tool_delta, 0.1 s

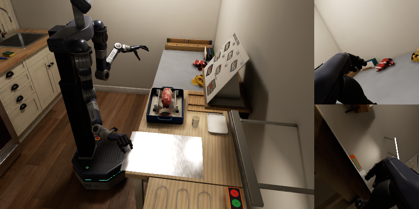R -162 969 917, 55 55 -63, 65 -75 -9, 29, tips 15 16 125, 15 77 126, 6 43 74, -10 40 66, -21 39 60. L -116 785 1905, 68 73 6, -68 66 -32, 96, tips 15 9 124, 21 -103 125, 4 -104 125, -12 -104 122, -27 -102 104. Base. Camera 961, 1 57 82, 100 -1 0

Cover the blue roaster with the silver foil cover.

R501503500497500502493t500504500i500494500m500500500r500500501l500500500 L500500500t500499500i500501500m500500499r500500500l500499499 B500500500
